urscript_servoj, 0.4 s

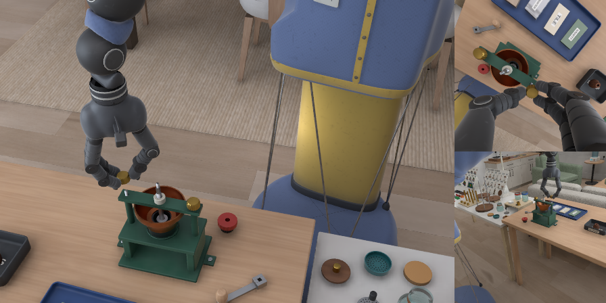R joints 130 36 -131 108 -66 25 -154, 749 -254 217, 0 0 -100, 63 -77 0, 14, tips 0 -19 175, 15 19 177, -15 17 177. Torso joints 582. Camera 1332 227 925, -68 -31 -67, -41 91 0
servoj([2.2670, 0.6270, -2.2906, 1.8769, -1.1503, 0.4370, -2.6851])
rq_move(232)
set_thumb([0.000, -0.019, 0.175])
set_index([0.015, 0.019, 0.177])
set_middle([-0.015, 0.017, 0.177])
set_torso([0.582])

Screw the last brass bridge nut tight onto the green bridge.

servoj([2.2299, 0.6349, -2.2752, 1.8785, -1.1537, 0.4073, -2.6871])
rq_move(255)
set_thumb([0.000, -0.009, 0.172])
set_index([0.015, 0.010, 0.175])
set_middle([-0.015, 0.009, 0.175])
